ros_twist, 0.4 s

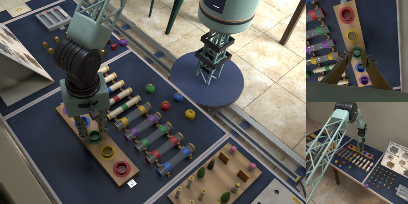R 980 225 52, 0 0 -100, 92 -39 0, 35. Base. Camera 1202 711 896, -43 -43 -79, -75 66 5

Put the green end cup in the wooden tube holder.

twist: {linear: {x: 0.000, y: 0.000, z: 0.000}, angular: {x: 0.00, y: 0.00, z: 0.00}}
gripper: {position: 0.052}
cmd_vel: {linear: {x: 0.000, y: 0.000}, angular: {z: 0.000}}
